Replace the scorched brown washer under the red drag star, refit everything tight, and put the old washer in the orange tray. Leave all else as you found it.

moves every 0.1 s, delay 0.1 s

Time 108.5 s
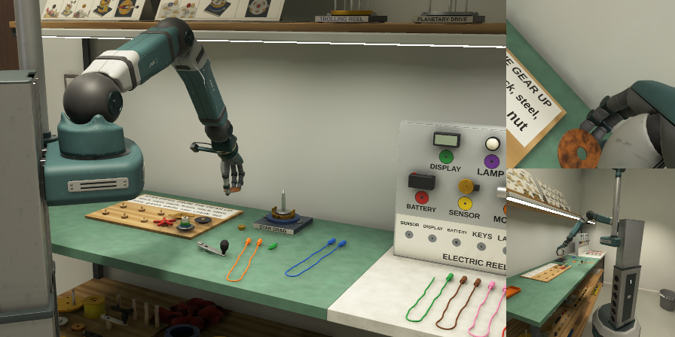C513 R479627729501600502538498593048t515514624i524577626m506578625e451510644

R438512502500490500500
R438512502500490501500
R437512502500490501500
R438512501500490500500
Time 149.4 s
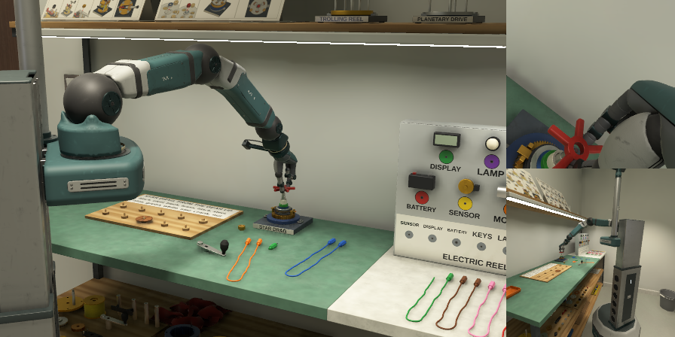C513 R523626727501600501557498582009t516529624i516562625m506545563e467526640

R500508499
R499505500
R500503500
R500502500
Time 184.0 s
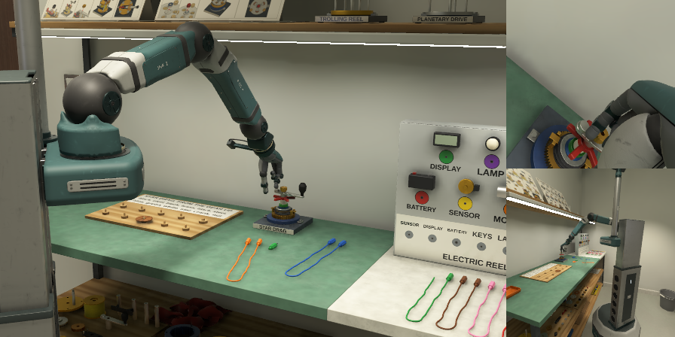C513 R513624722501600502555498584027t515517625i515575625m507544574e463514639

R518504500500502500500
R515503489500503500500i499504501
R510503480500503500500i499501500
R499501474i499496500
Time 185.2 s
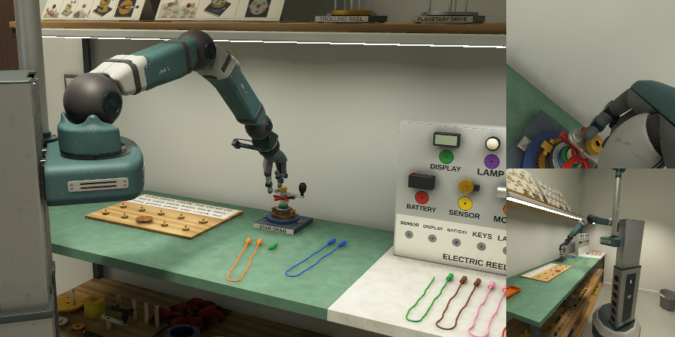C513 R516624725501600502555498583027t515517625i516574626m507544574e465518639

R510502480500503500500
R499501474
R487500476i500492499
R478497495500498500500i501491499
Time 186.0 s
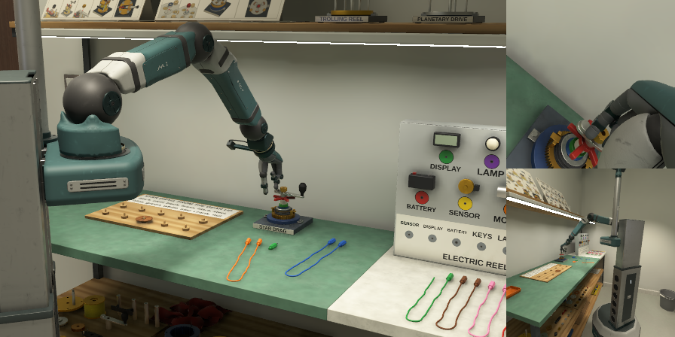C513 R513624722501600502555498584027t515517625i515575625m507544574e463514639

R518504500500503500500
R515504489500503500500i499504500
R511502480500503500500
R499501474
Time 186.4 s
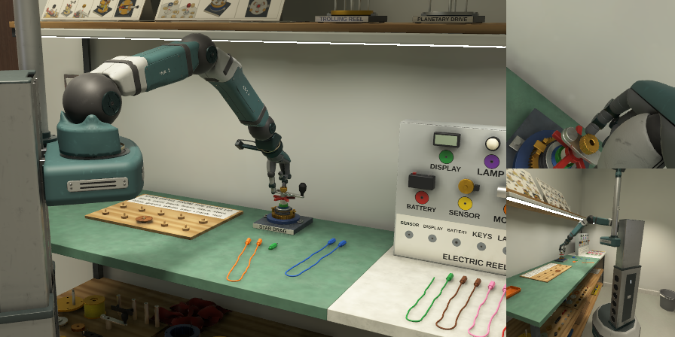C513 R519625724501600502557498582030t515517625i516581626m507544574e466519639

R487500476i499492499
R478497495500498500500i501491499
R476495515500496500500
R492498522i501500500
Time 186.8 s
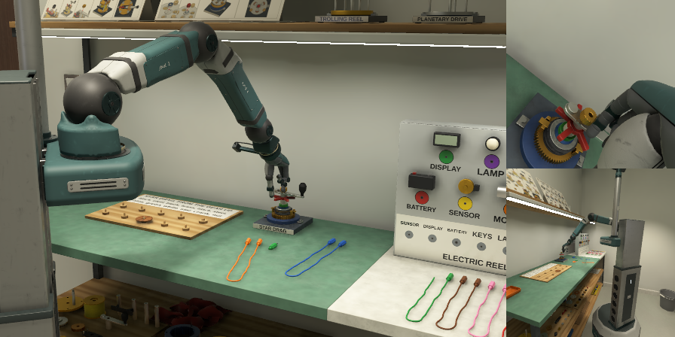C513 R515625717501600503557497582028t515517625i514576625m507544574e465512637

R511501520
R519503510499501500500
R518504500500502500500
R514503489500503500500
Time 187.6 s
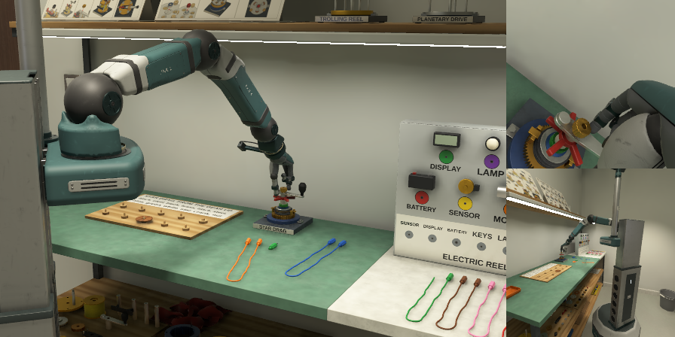C513 R520625719501600502558498581032t515517625i514584626m507544574e467516637

Ri501496500
R500501498i501500500
hold
R498499501
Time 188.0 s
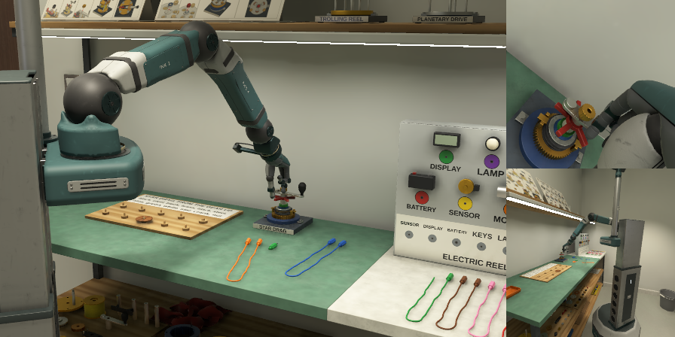C513 R517626714501600502558498581027t515517625i515575626m507544574e466512636

R488496511500498500500
R481494523500496500500
R492495532500496500500
R508499535
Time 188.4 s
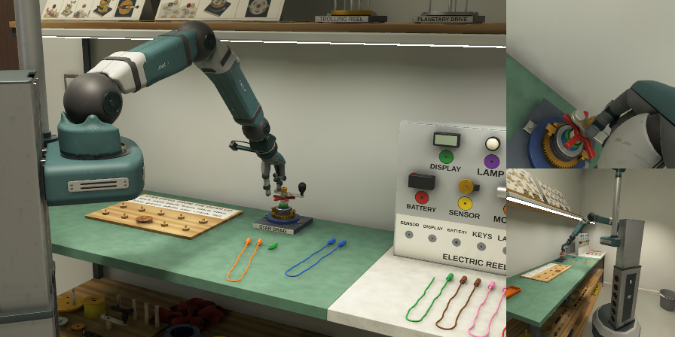C513 R513624719501600502555498583028t515517625i515576626m507544574e464512638

R510506524
R504512509
R499510499
R497505494
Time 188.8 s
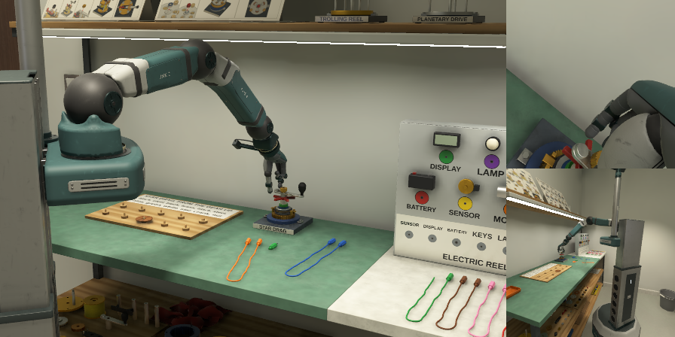C513 R516626729501600501554498584028t515517625i515576626m507544574e464523641

R497502494
R498499496
R499493499
R501488500
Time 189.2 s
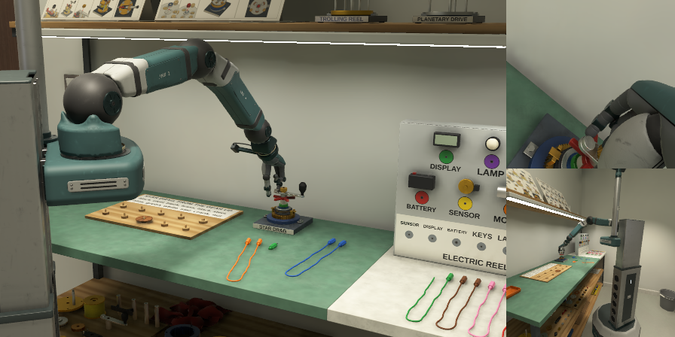C513 R515628727501600502554498584028t515517625i515576626m507544574e464522641

R501491495
R503497489500501500500
R510502490500502500500
R516504494500503500500
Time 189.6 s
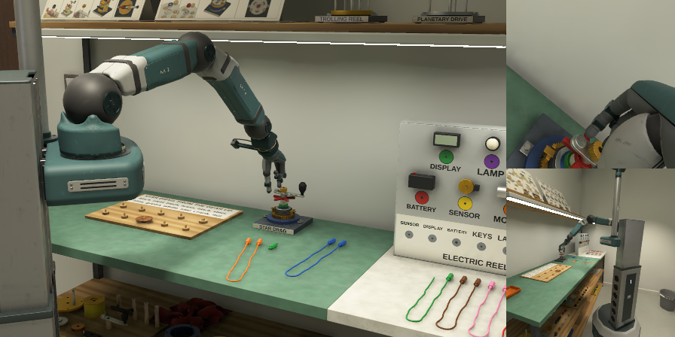C513 R515624725501600502555498584028t515517625i515576626m507544574e464518640

R514504489500503500500
R510502481500503500500
R499501475
R488500476i499490499
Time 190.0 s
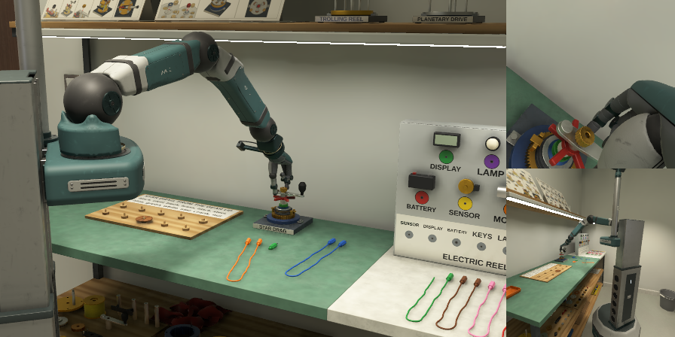C513 R520625721502600502558497582032t515517625i515584626m507544574e466518638

R477497494499498501500i500488499
R475495515499495500500i500496500
R491498523i500501501
R510501520
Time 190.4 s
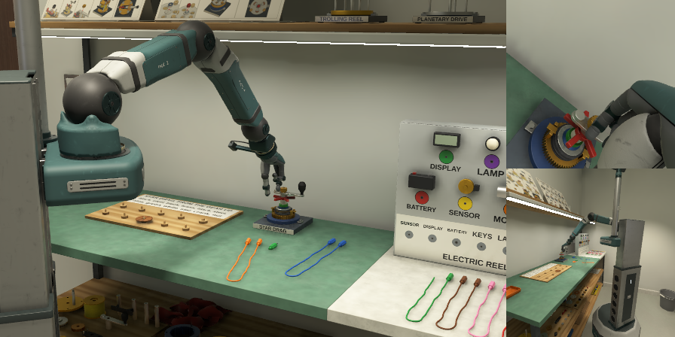C513 R512624719501600502555498583027t515517625i514574625m507544574e464512638

R519503510500502500500
R520504500500503500500
R518504490500504500500i499505500
R518503484
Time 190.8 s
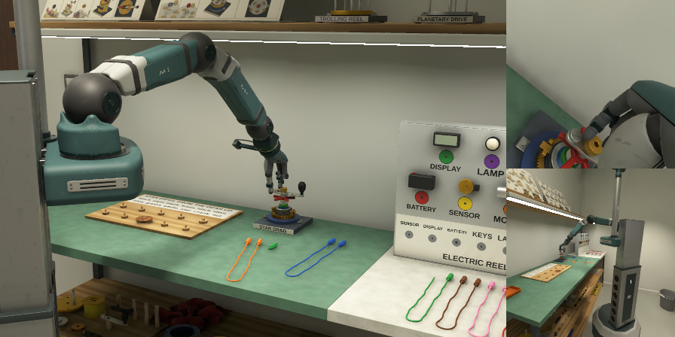C513 R517625725501600501556498583026t515517625i517572626m507544574e465519639

R520502492500503500500i498501499
R515501507i497495499
R498499517500499500500i499497500
R482499517500496500500
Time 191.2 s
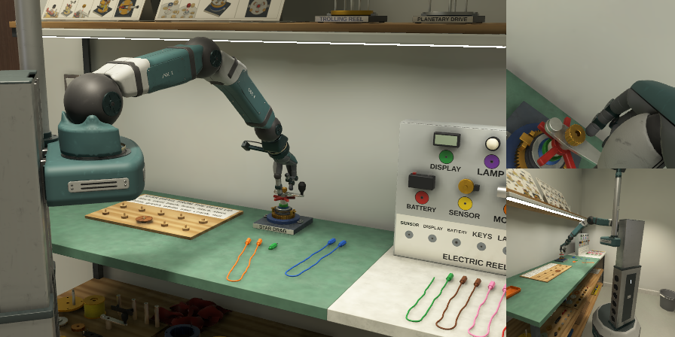C513 R524626723501600502558498581029t515517625i515578625m507544574e468523639

R479497502
R483495489
R489497489500499500500
hold
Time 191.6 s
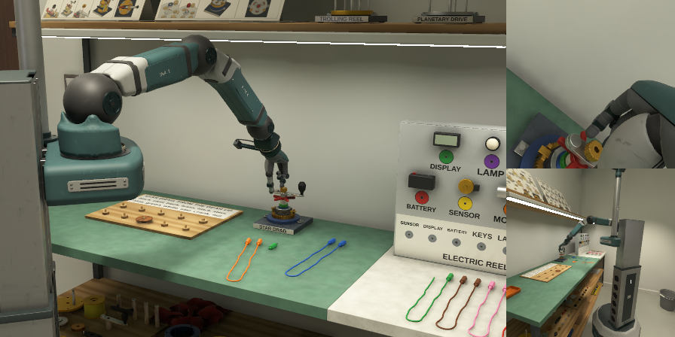C513 R516625725501600502555498583028t515517625i515577626m507544574e464519640

R500501499
hold
hold
hold
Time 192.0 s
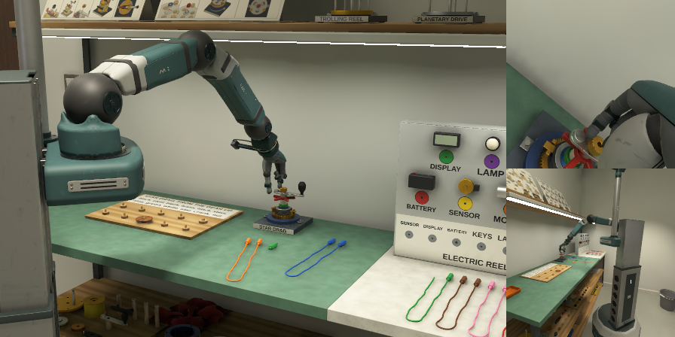C513 R515625724501600501555498584028t515517625i515577626m507544574e464517640

R509502499500502500500
R517504496500503500500
R517503489500503500500
R515501485500503500500i499497499
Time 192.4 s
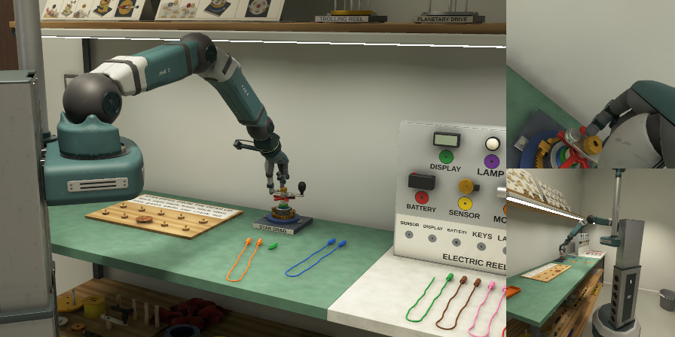C513 R518625724501600502556498583029t515517625i516578626m507544574e465519639

R512500496
R509500513500500500500i500493499
R496501520500498500500i500498500
R484500515500497500500i500500501
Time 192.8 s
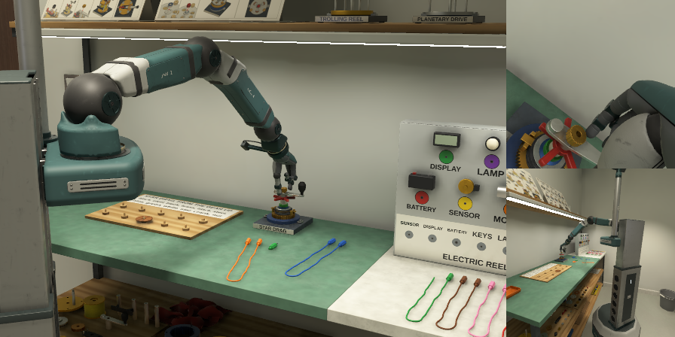C513 R523626724501600501558498581028t515517625i515576625m507544574e467523639

R481496501501497500500
R484495489i500501500
R498499488500501500500
R512503492500502500500
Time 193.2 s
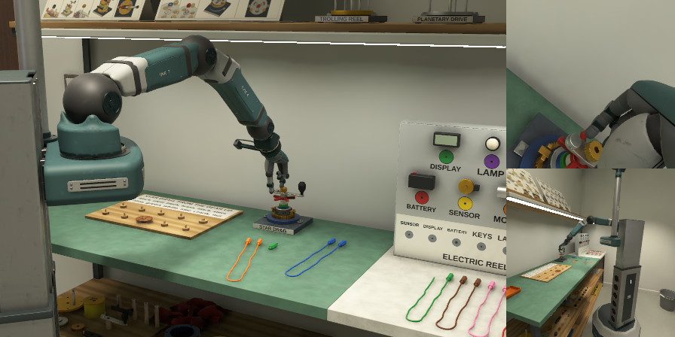C513 R516625725501600502555498583028t515517625i515576626m507544574e464519640

R516504489500503500500
R516502485500503500500
R513500496i499494500
R508499513i500493500
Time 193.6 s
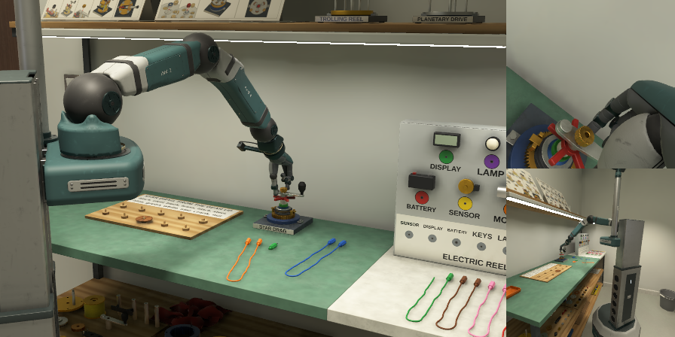C513 R521626722501600502558497582030t515517625i515581626m507544574e467519638

R496501520499498500500i500498500
R485500515499496500500
R481497500i500501500
R484495489i500501500
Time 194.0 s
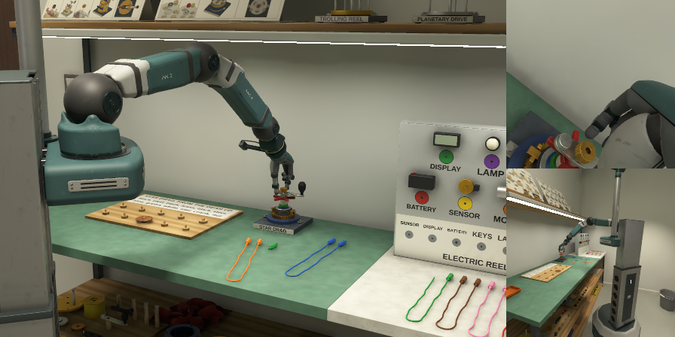C513 R520626728501600501556499583027t515517625i515575626m507544574e466524640

R498499488500501500500
R512503493500502500500
R516504490500503500500
R515502485500503500500
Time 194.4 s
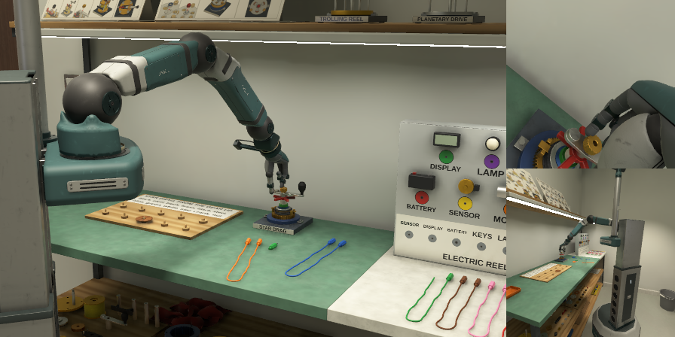C513 R518625725501600502556498583029t515517625i516578626m507544574e465519639

R513500495i499495500
R510499512499499500500i500493499
R502500517497493496500i500498500
R495499512496487492500t500504500i500496500
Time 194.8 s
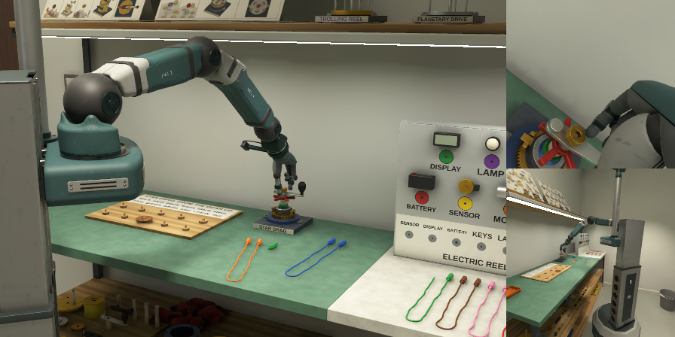C513 R523626724501600501557498582028t515517625i515576626m507544574e467523639

R495499507495483489500i500496500
R497501504494482487500t500504500
R498502502495485489500t500503499i500496499
R498502501497490492500t501507499i501493499m500500497
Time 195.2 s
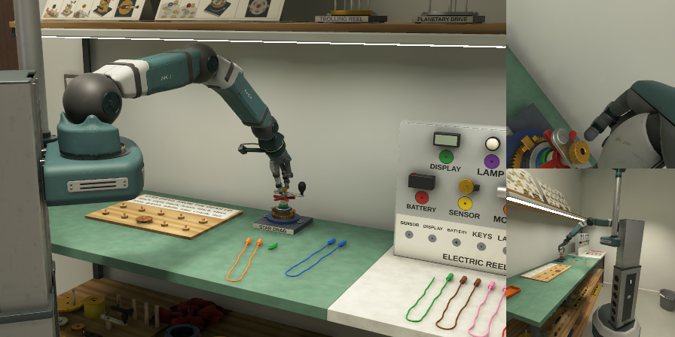C513 R522626727517598496536498593022t515520625i515572625m507544574e466525640

R499500500499495496500t500502500i500498500m499500500
Rt500505499i500496499m500500499
Rt499498501i499504501m500500502
Ri500504501
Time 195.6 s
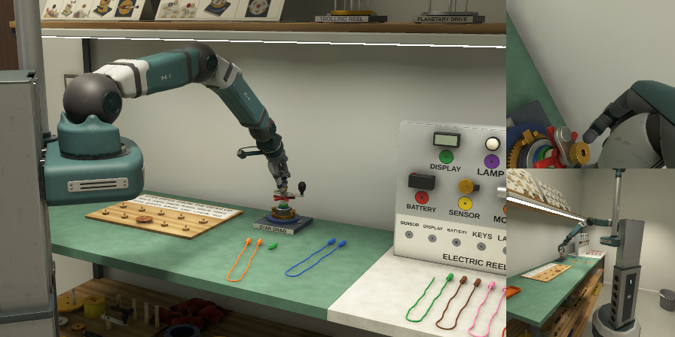C513 R522626728525597495527498596016t515525624i515568625m506543573e465525641

Rt500503501i500498501
R499500499t500506500i500495500
Rt500507500i500494500
Rt500506500i500494500
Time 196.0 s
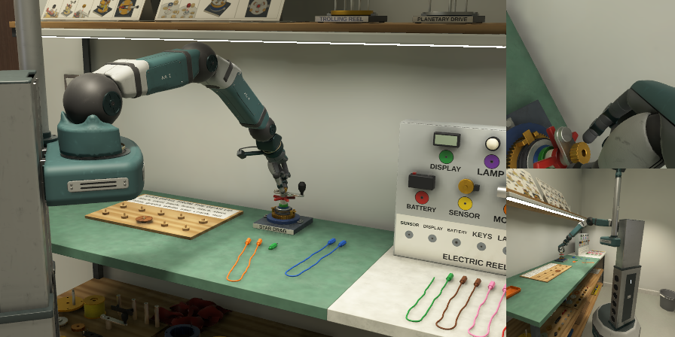C513 R522626728524597495527498596013t515527625i515567626m507543574e465524641

Rt500505500i500494500
Rt500500499i501494500
Rt500506498i501495498
Rt501515495i502487495m500500498
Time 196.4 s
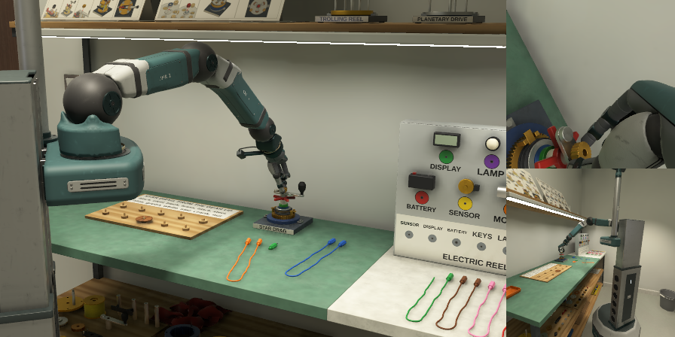C513 R522626728524597495527498596008t515529625i515562626m506543574e465524641

Rt502523492i503480492m500500497
Rt502524492i504479492
Rm500500497
R500499500501503502500m500500497
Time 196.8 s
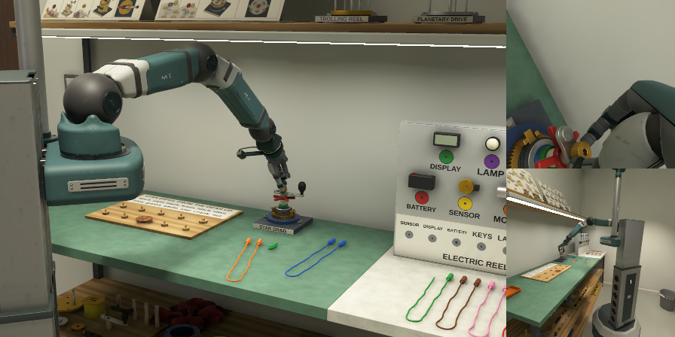C513 R522626727524597495527498596006t516532624i517561625m507544571e465524641

R500499501502506505500i502478491m500500497
R501499501503510508500m500500497
R501499500504513510500
R502499499505516511500t503523492i503479492m500500497
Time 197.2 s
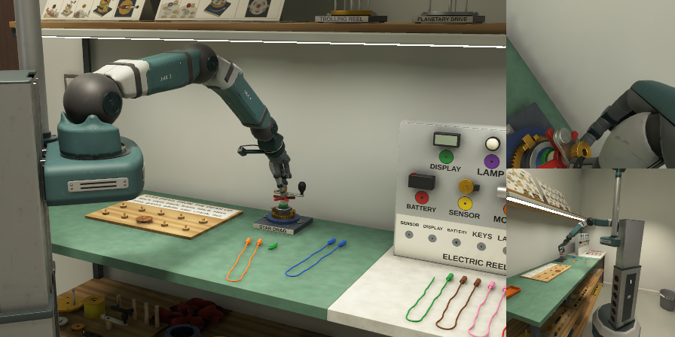C513 R522626728515599496538498592006t514532624i516561625m507544568e466525640

R503499499507518512500
R503499498508520512500m500500497
R503499497509520512500
R502500497510520511500t508523492m500501498
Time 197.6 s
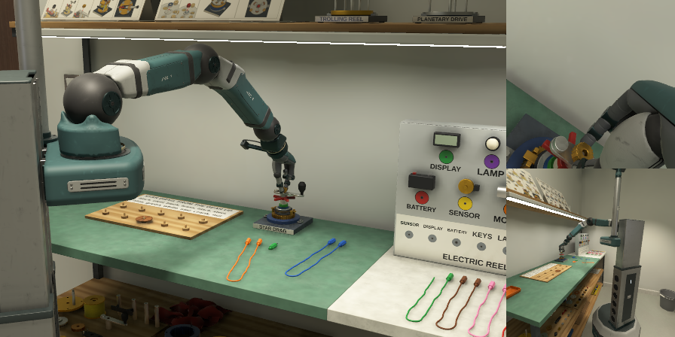C513 R522626728497600505563498578005t511532624i516561625m507544565e467525640

R502500497510518510500
R502500497509515508500t511523492m500501499
R501500497507512506500t509517495i503485495
R501500497504507503500t503506499i501495499
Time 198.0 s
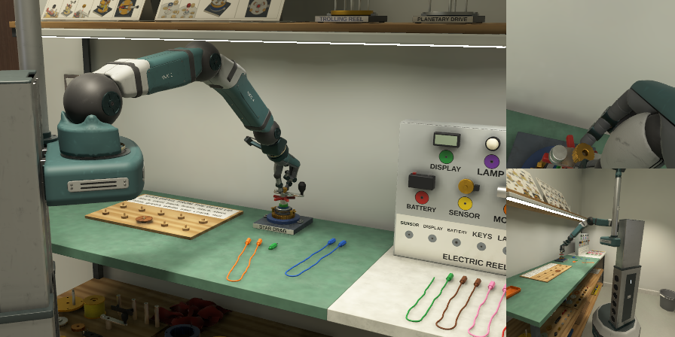C513 R522626728487597521580498559005t509532624i516561625m507545563e467523639

Rt500499500i499501500m500499500
Rt500496500i499503500
R501500499500500500500t500495500i499504499
Rt504491500i500507499m500498503
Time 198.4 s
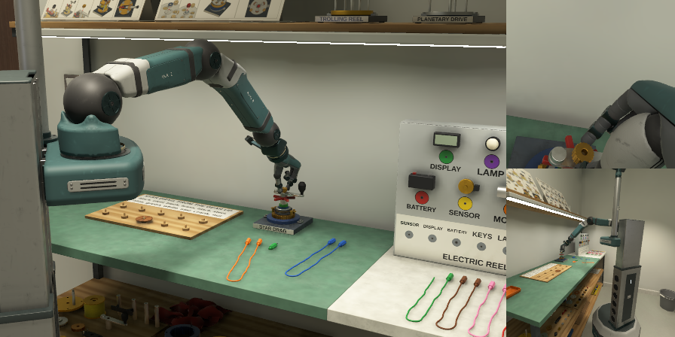C513 R522626727486596524583498556009t509530624i515564626m507544563e468523639

Rt505494500i500507499m500499507
R500500499t505497500i500504500m499500509
Rm499500506
Ri500499501m500501504
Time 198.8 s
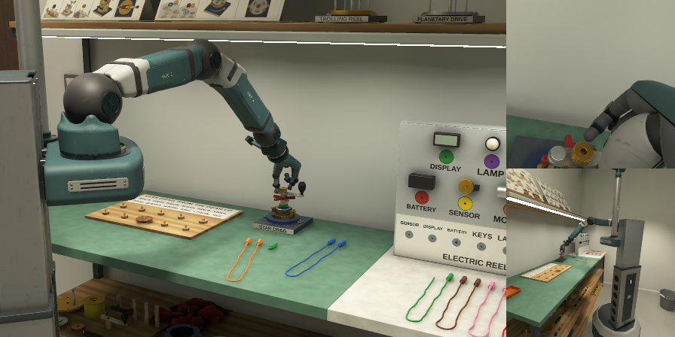C513 R522626727486596524583498556018t514523624i515571625m506543571e468523639

Rm500500502
R500500500t501500500
Rm500500501
R500500500499498499500t501499501i500501500
R500499502492487493500m500501501
R499499504485474486500t500499500
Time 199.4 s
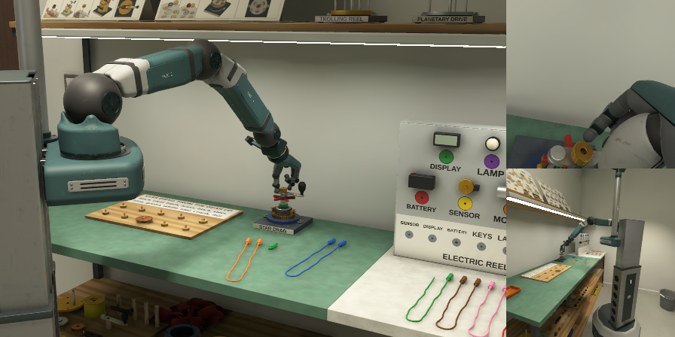C513 R522626727486596524582498557018t515523624i515570626m506543573e468523639

R497499504482466480500
R496499503483463477500
R496499502488469479500
R497500501493478484500t500505500i500494499
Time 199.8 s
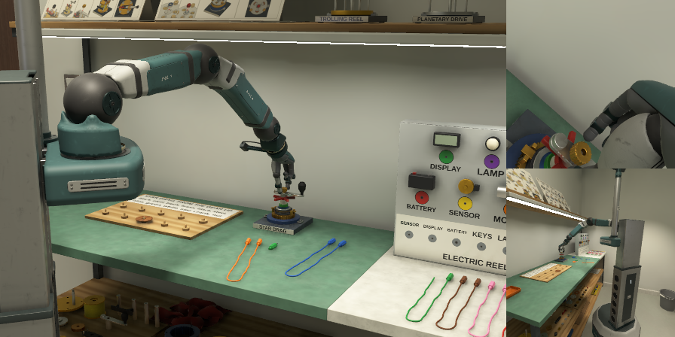C513 R522626727509600498546498589020t515522624i515571626m506544574e466525640

R498500500497489491500
Ri500494500
R499499500500500500500t500504500i500496500
Rt500504500i500496500
